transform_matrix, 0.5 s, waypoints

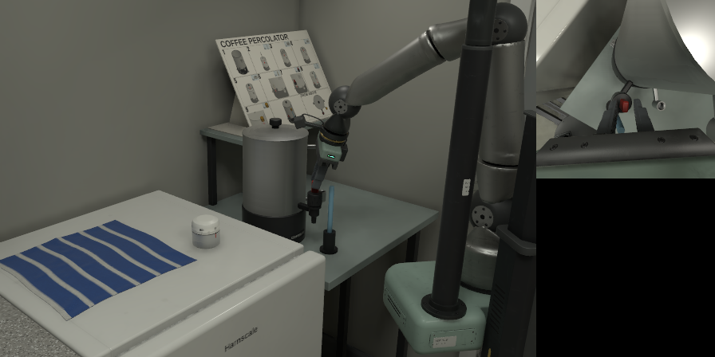R 311 334 192, 25 21 -94, 96 -16 22, 25. Base. Camera -1017 660 686, 93 -14 -34, -15 -99 1
matrix: 0.103 0.963 0.250 0.311 0.964 -0.159 0.213 0.334 0.245 0.220 -0.944 0.192; gripper: 0.025
base: 0.000 0.000 0.000

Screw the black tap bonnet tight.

matrix: -0.815 0.523 0.251 0.311 0.573 0.792 0.210 0.334 -0.089 0.315 -0.945 0.192
